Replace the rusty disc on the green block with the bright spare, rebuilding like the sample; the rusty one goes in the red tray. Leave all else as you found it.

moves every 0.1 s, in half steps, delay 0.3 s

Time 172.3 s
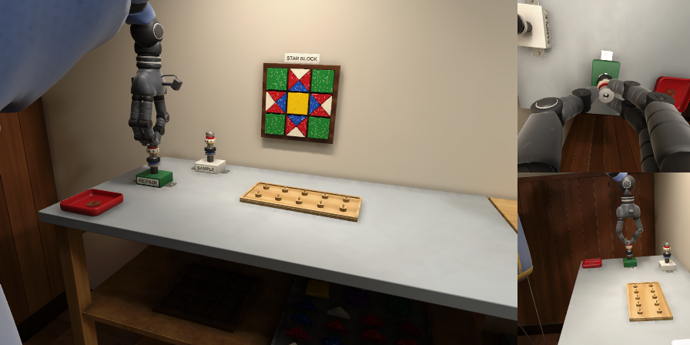C517 R430543474500600500464500407010t500483676i515515678m485516677e491421387

R500496496499604498500e524540515
R498496496500604500500
R498496496500604500500e517536514
R498496496500602500500
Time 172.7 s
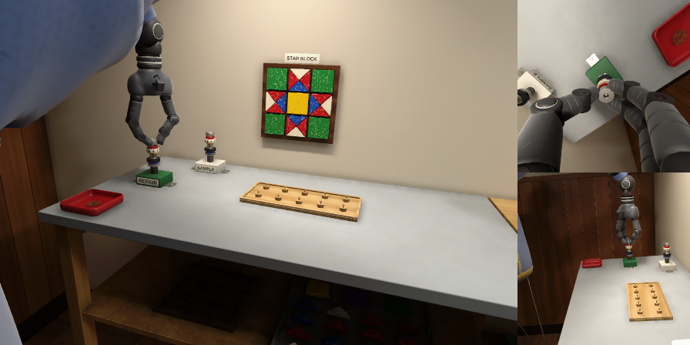C517 R431543473500600500409500459010t500483676i515515678m485516677e498430390

R496496497499600498500
R496496497499600498500
R496496497500600500500e508532511
R496496497500596500500
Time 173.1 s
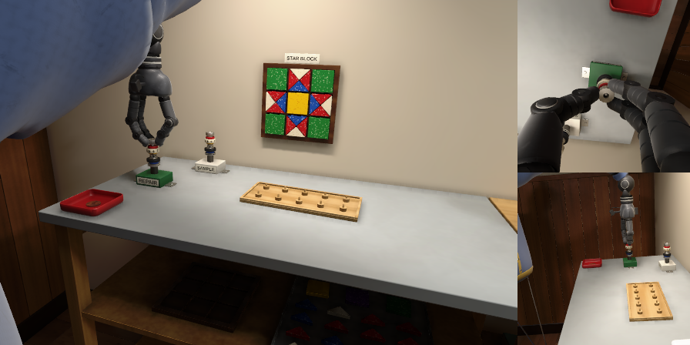C517 R431543473500600501405500532010t500483676i515515678m485516677e503437392

R495496498500592500500e497506504
R496496500500588500500e493490499
R496496500500574500500e488478495
R497496499500558500500e485468492
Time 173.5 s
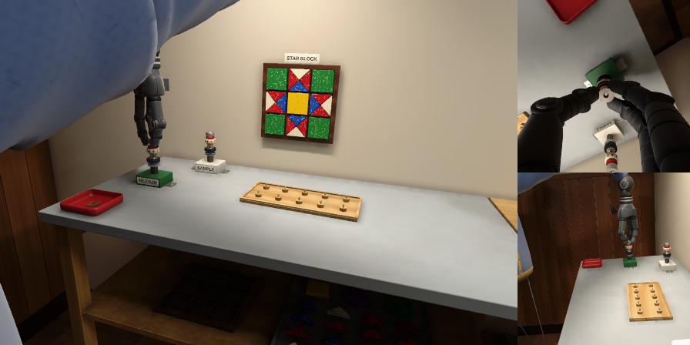C517 R430543472500600500449500586010t500483676i515515678m485516677e505444394

R497496499500534500500e485470492
hold
R498496501500502500500
hold
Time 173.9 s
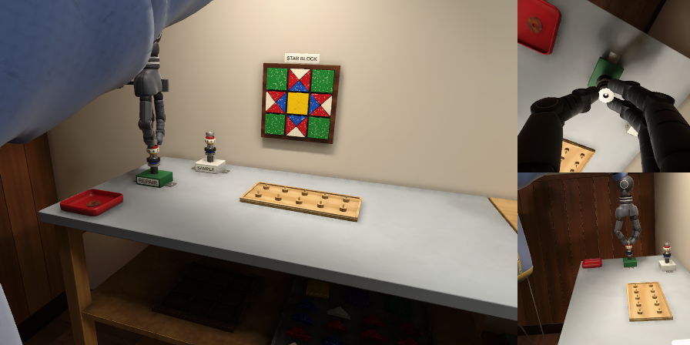C517 R430543472500600500497500600010t500483676i515515678m485516677e503440393

Rt500519491i500486495m500485494
R499496498500498500500t500508497i500494498m500494498e499494498
R499494498500496500500t500499500i500501500m500501500e494484494
R499496498500490500500t500498500i500502500m500502500e489478492
R499496498500482500500t500497500i500503500m500503500e488476491
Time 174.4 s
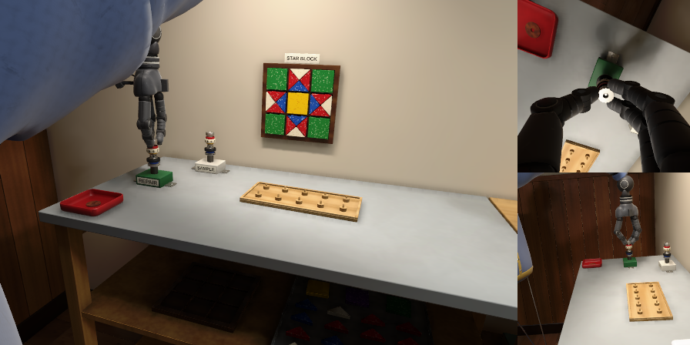C517 R430543472500600500500500600010t500483676i515515678m485516677e502438393

R501496497500468500500t500497500i500503500m500504500
R502498499500452500500t500495500i500506500m500505500e490480494
R500498500500428500500
R499498498501410502500i500503500e483470489
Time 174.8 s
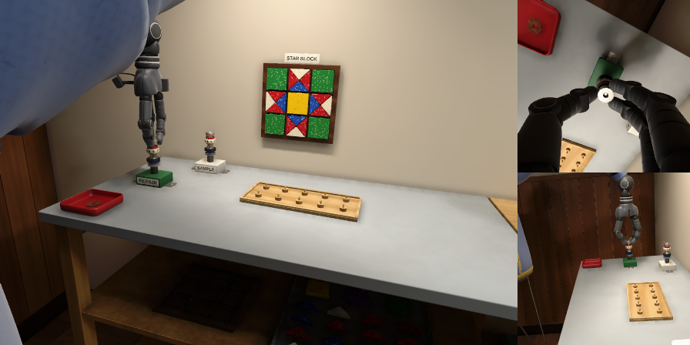C517 R430543472500600500493500600016t500480677i515518678m485518678e500433391

R502498499501404502500e488480491
R502496499500410500500
R501498502500412500500
R498498501501406502500
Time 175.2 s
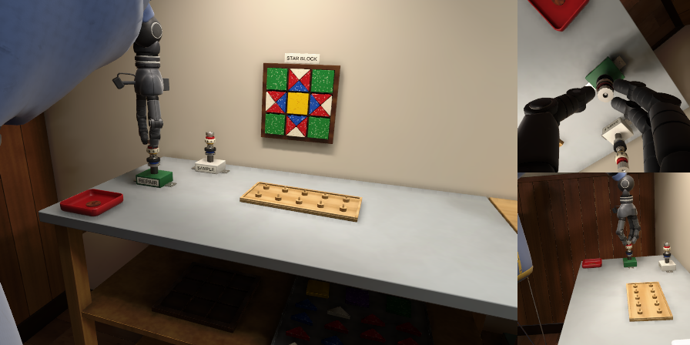C517 R430543472500600500446500584026t500475677i515523678m485523678e497428389

R500498500501400502500e475466486
R500496500503394501500
R498496501502392499500
R496498502500390500500e457464487
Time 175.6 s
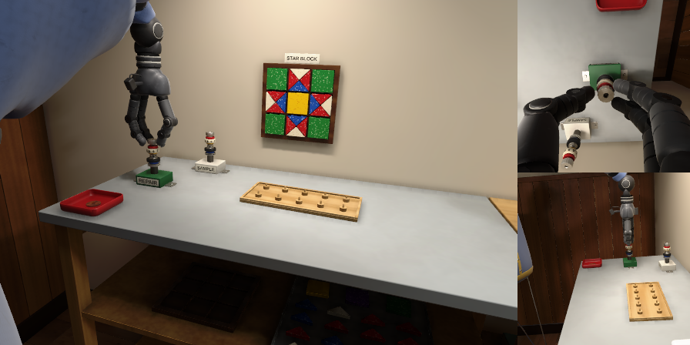C517 R431543473500600500405500532026t500475677i515523678m485523678e493423387

R496498502501390502500
R498498501501392502500e457464484
R499498498501392502500
R497496499501400502500e477486494
